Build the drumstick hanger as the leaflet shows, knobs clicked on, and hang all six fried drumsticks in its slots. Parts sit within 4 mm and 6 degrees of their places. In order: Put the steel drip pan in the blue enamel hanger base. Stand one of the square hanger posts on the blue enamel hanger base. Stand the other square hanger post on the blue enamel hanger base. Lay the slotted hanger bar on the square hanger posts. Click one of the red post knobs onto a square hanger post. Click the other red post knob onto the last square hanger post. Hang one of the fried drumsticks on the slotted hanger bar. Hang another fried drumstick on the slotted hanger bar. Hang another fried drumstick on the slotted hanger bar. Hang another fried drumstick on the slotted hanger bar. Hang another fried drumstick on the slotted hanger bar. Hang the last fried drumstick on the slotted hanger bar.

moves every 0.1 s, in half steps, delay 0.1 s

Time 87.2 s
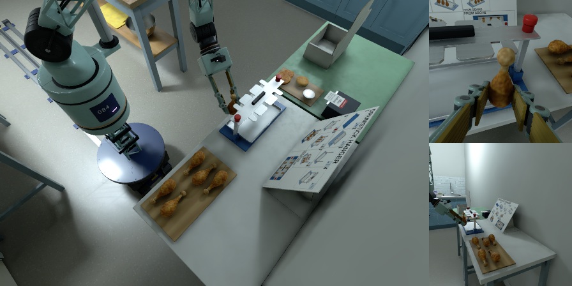C562 R519715412536564432411503455042e476543467

R515502485
R520502482
R521500479
R521502479
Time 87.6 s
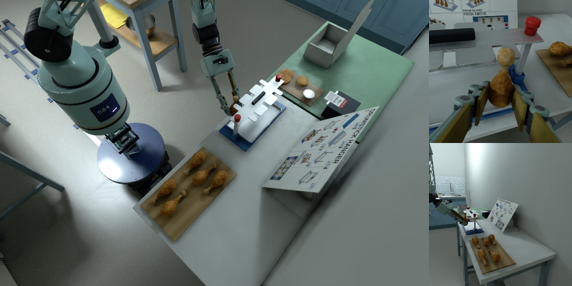C562 R522715409536564432411502455042e477544464

R519504480
R516506485
R512508490
hold
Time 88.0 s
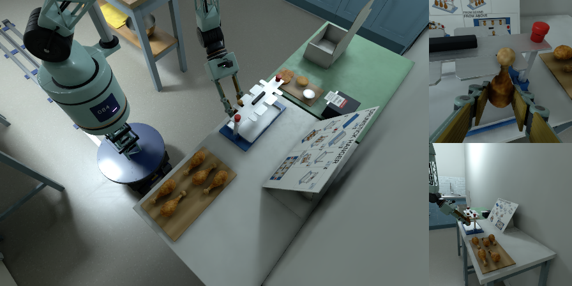C562 R526716405536564432411502455042e478545460

hold
hold
hold
R500500500500500500514
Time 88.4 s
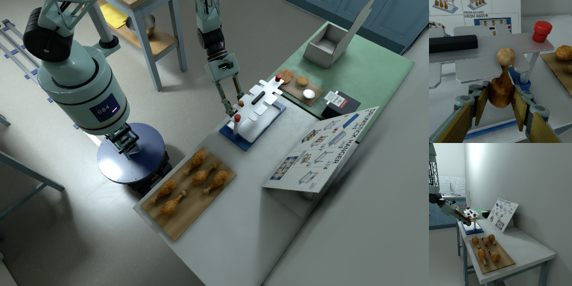C562 R527717405536564432411503455042e479546460

hold
hold
hold
hold
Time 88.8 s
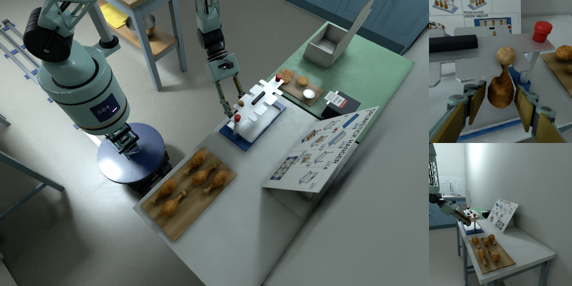C562 R527717405536564432411503455056e479546460

hold
R495492510
R483484521
R466472533499498502500
R451464533498498507500
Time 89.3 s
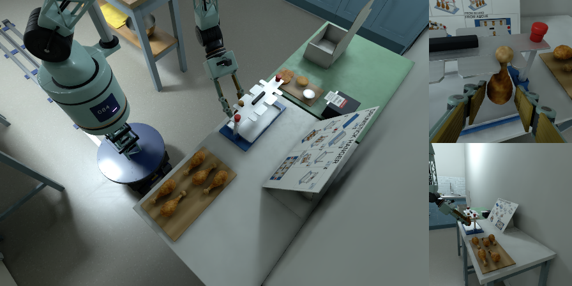C562 R524714408537564432411503454056e478544461

R431464514496504516500
R419468488496512522500
R421478464501522525500
R430486453505530524503
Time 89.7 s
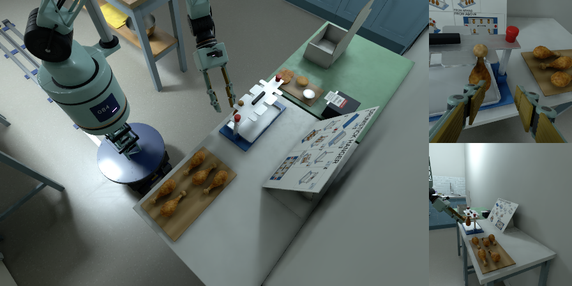C562 R509707409527566430410492457056e470536465

R441492446509534523500
R449496446512534521500
R451496445516534518500
R455498444519532515500
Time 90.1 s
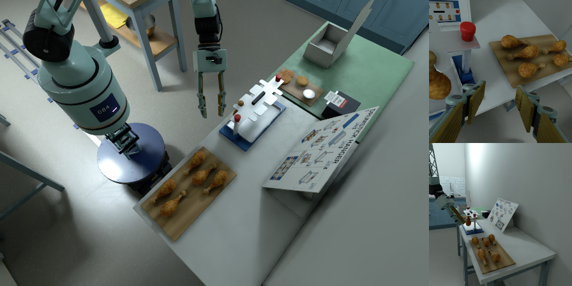C562 R497705398502573432405481477059e466530454

R462498447522530512500
R464500446524530510500
R466500447525530507500
R466500447526528505500
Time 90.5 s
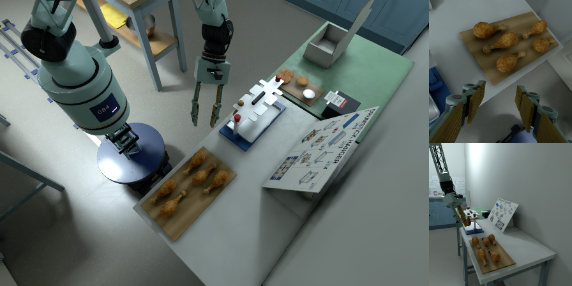C562 R489705386482582446403475495059e463526437

R466500447528528502500
R467502449527526500500
R470502448529526498500
R469500451528526496500
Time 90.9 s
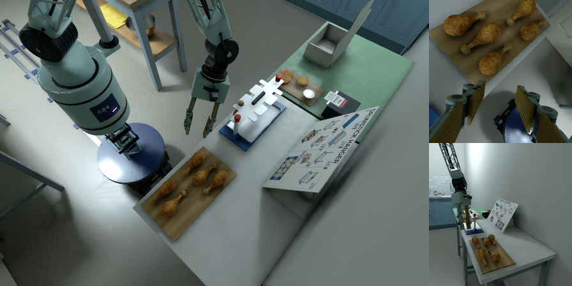C562 R482705375471590468404473508059e457523417

R470500448527524492500
R471500450526524490500
R470500448526524488500
R470502448528524488500
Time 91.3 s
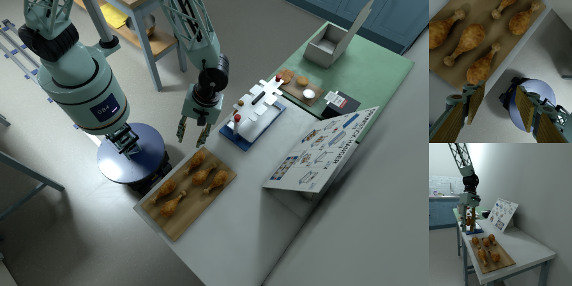C562 R476705364472596492406475521059e449521398

R469502449527524486500
R469502449524524483500
R469502451522524481500
R469502449521524479500
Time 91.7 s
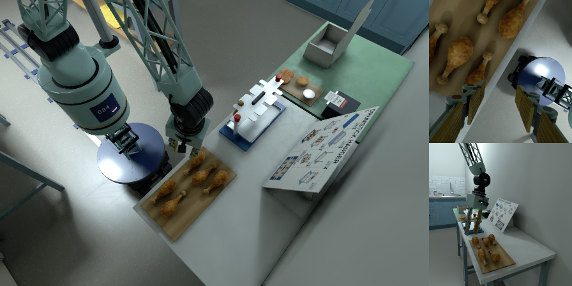C562 R470705353483598514408479533059e438521379

R468504447519524478500
R466502447517526479500
R466502447516526477500
R466504445514526475500
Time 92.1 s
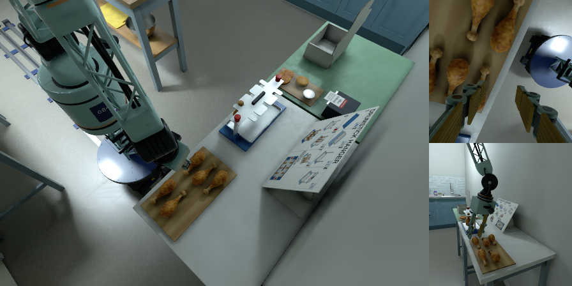C562 R464706342502596529413487547059e425522362

R463506444511526474500
R464508446509526474500
R464512446508524479500
R467520451509522481500
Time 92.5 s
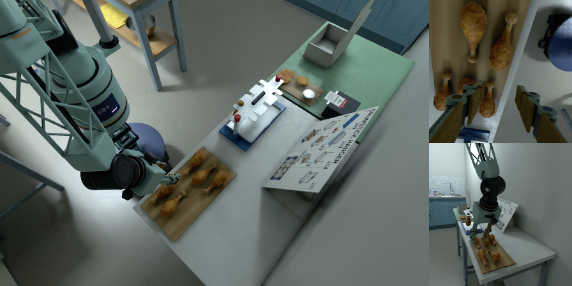C562 R456707330525590535422497562059e410524347

R475532464506518486500
R482540474506514492500
R495536489503508497500
R501526496
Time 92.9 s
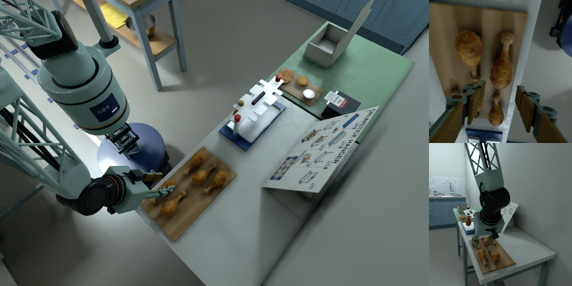C562 R452714322537585537430500571059e402532333

R501512502
R501504502
hold
hold
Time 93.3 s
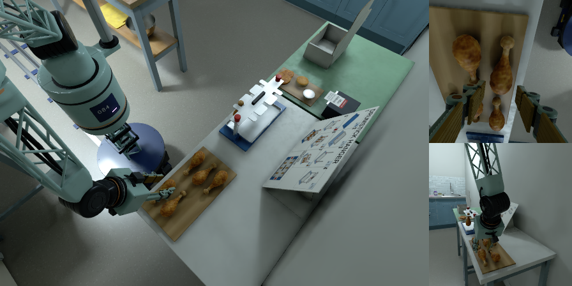C562 R452717322537586536430500571059e402534331

R502514501
R506528505
R508540506
R507540509
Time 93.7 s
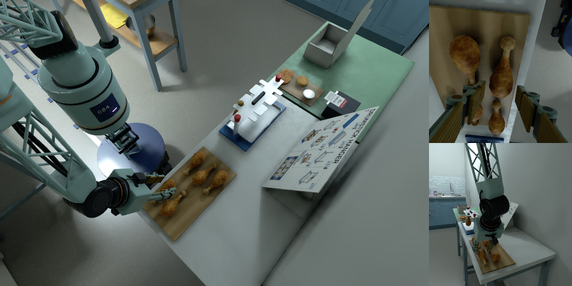C562 R453721323537586536430500571059e404536330

R506534507
R506524505
R502512501
hold
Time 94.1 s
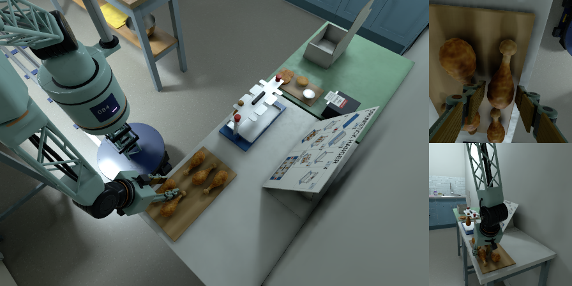C562 R454727324537586536430500571059e407542326

hold
R500500500500500500477
hold
hold
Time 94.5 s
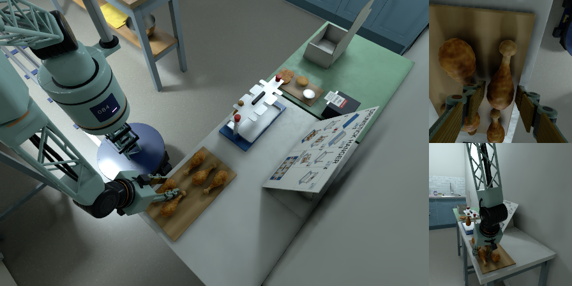C562 R454727324537586536430500571057e407542326

hold
hold
hold
hold
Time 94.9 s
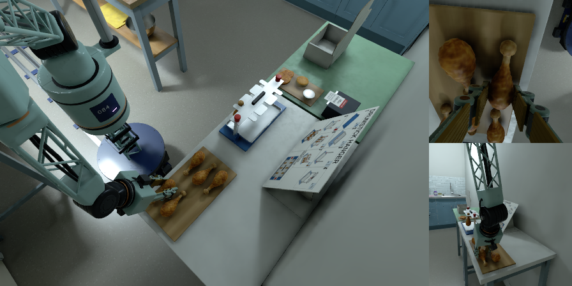C562 R454727324537586536430500571042e407542326

hold
R501484502500500500492
R503466503
R508446512496498501500
R517434524495492504500
R532438547495484510500
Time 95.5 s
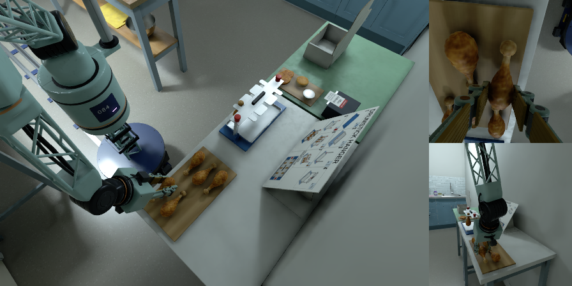C562 R454721325537586535430501571042e406537330

R545452562497476518500
R549472569498472523500
R545484568498472528500
R540494566495474526500
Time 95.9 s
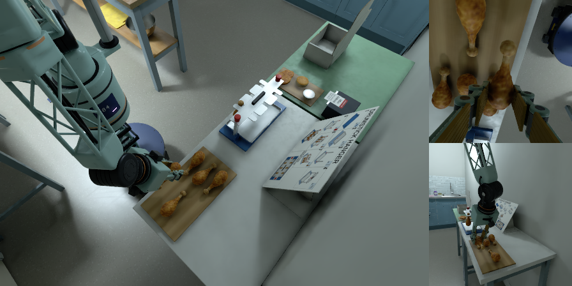C562 R462710338522591536420495560042e415526348

R537496564491474527500
R534496561489474526500
R534498561487476527500
R531500558484478525500
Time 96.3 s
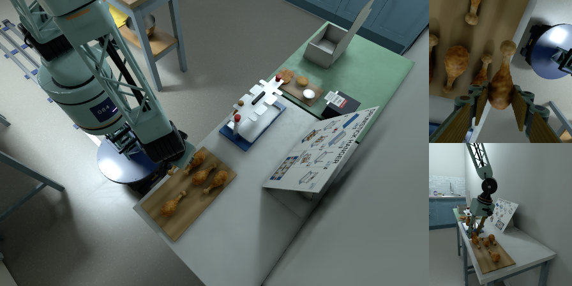C562 R470709351497595532412482545042e432525363

R529500558482478524500
R527500557479476523500
R526500555477478521500
R526502553476478519500
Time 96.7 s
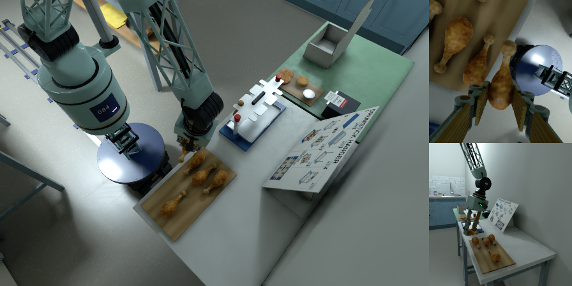C562 R476709364476596516410472533042e446526381

R526502553474478518500
R526502553473478516500
R525500551471478515500
R523502550470478513500
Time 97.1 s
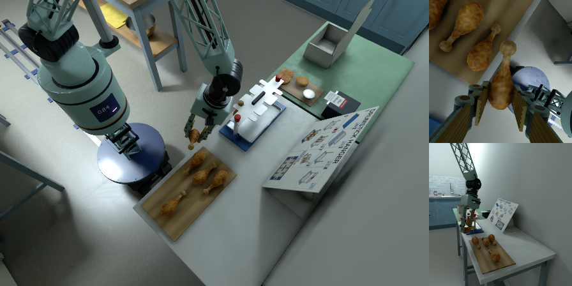C562 R481709375463593494409466524042e458528400

R523502552470478511500
R525502551471478506500
R526502549470478504500
R526502547470478504500
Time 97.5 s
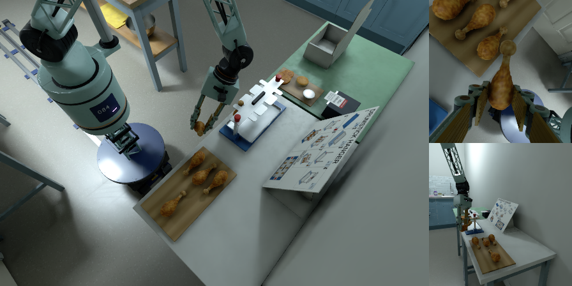C562 R487710387460585464408464517042e469533427

R526502547470476503500
R528502548471476500500
R528502546470476496500
R530502546472476496500
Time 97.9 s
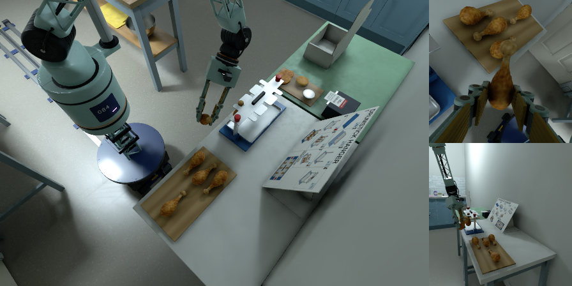C562 R492710396467576444406466510042e474537442

R530504546473474493500
R534504544473472493500
R536504544474472491500
R539504543476472488500
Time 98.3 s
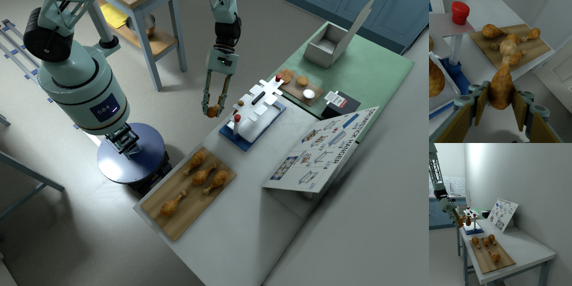C562 R499711405482563425404472498042e478545463

R541504540480470487500
R546504537482470487500
R549506534483470484500
R554508530486468481500
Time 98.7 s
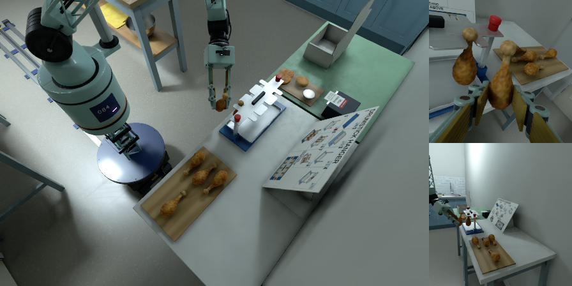C562 R508711414505552414404479482042e480552479

R558508529490468480500
R555508524494470481500
R552508520498474480500
R548508515501482483500
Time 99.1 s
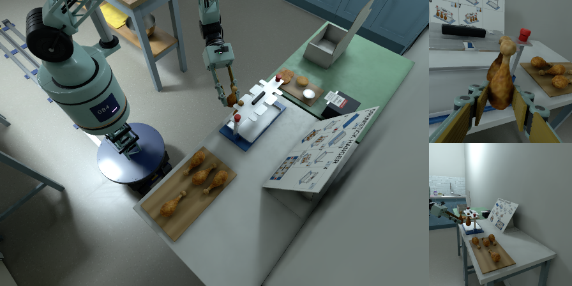C562 R520713421530543415408490463042e481560488

R545510512502486487500
R538508508502492491500
R526504503
R513502501
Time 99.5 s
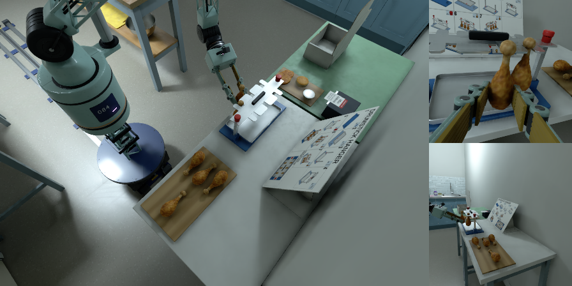C562 R529715425542540419411500454042e484564490

hold
hold
hold
hold
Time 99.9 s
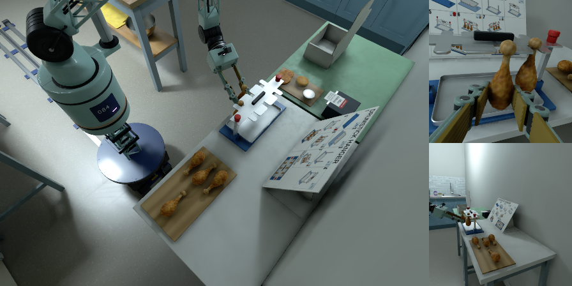C562 R531715425543540419412500453042e484564489

hold
R508500491
R515500485
R519502480502500499500
R519502480
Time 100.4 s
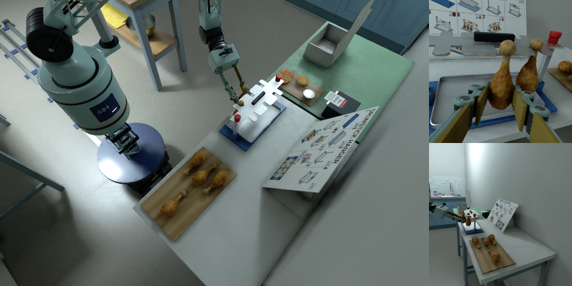C562 R533716423543540419411500454042e485564488

R521502479
R522502481
R516506485
R511508488
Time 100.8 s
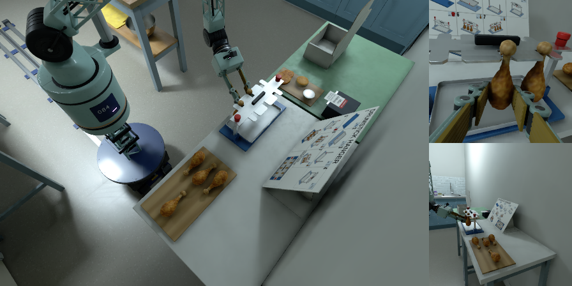C562 R537716419543540419411501454042e486565483

R505506494499498498500
hold
hold
hold
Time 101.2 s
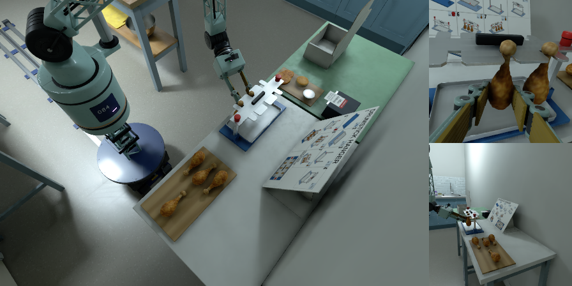C562 R539717418544540419412501453042e488566482

R500500500500500500514
hold
hold
hold
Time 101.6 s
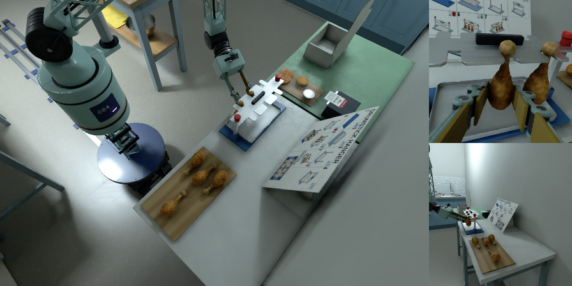C562 R539717418544540419412501453051e488566482

hold
hold
hold
hold
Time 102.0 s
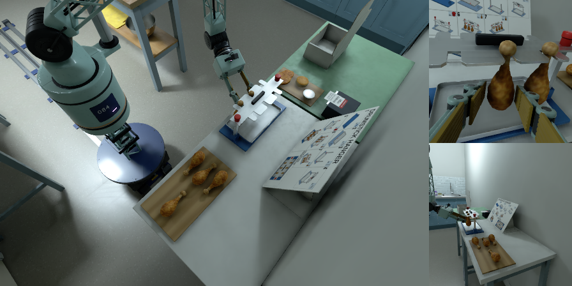C562 R539717418544540419412501453056e488566481

hold
R493496512500500500497
R485490527
R471478544500502500500
R459468551500504500500
R442454546504512501500
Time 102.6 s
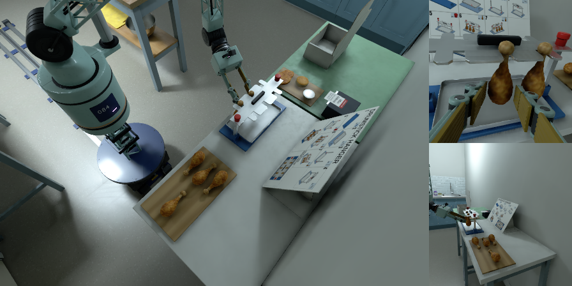C562 R535715423544540419412501453053e485564486

R430440531506520500500
R427432498510528499500
R431432470511534501500
R437438441511538501500
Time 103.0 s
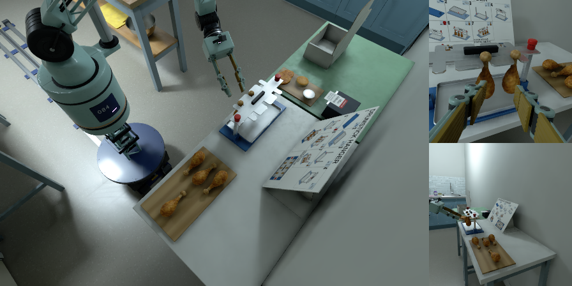C562 R521703429536543417407504463053e473550491

R445448426511538501500
R454456411511536501500
R460462403510536499500
R467472399510536499500
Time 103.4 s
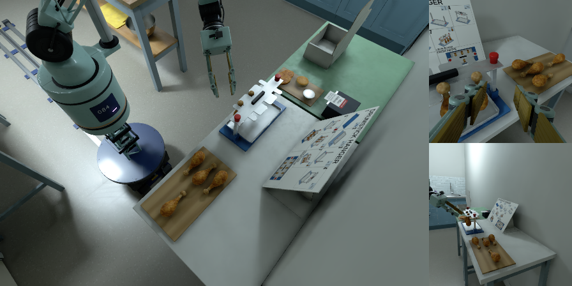C562 R510691414515551415401507486053e466535476

R473478398510534499500
R476482395510534499500
R480486393510534499500
R480494395510532499500
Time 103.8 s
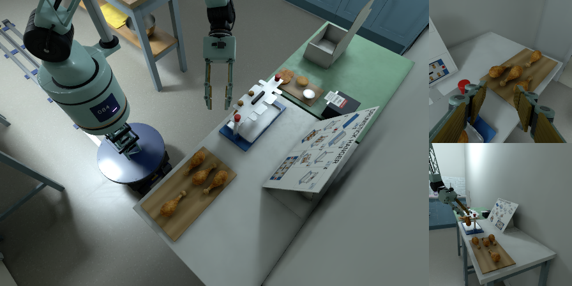C562 R504686392494558419401508512053e464528455

R480500393510532497500
R476508395510532497500
R476518396510530497500
R475534405508530498500
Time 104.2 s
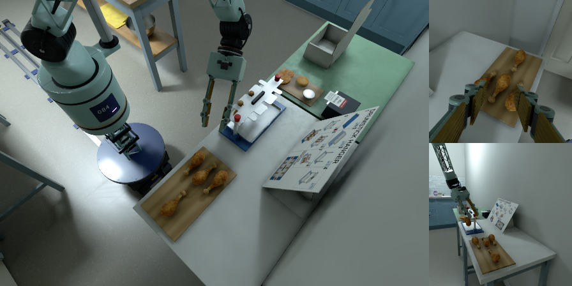C562 R500686369476565428407506537053e464527433

R473548412508530498500
R475566422510530497500
R474576432510528497500
R476578445508526498500
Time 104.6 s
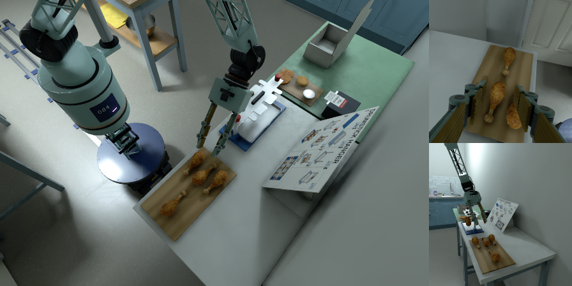C562 R495696350460570441419503558053e469535413

R478572454506520498500
R482560466505512496500
R485550477503504497500
R489536484
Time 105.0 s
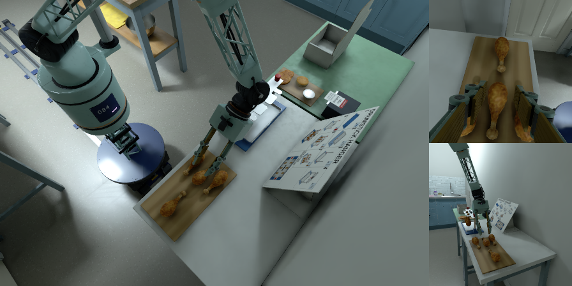C562 R490711340451574453430499571053e475547398

R495526491
R497512497
R498504499499500498500
hold
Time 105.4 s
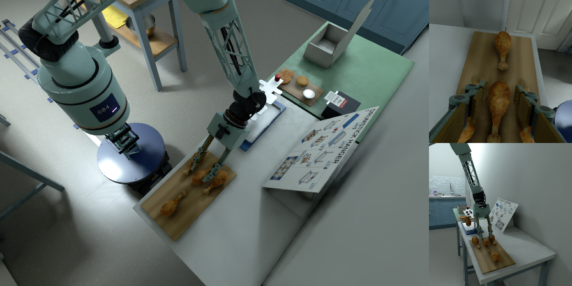C562 R489717337452574453430499571053e477551395

hold
R497512497
R492526494
R489536491
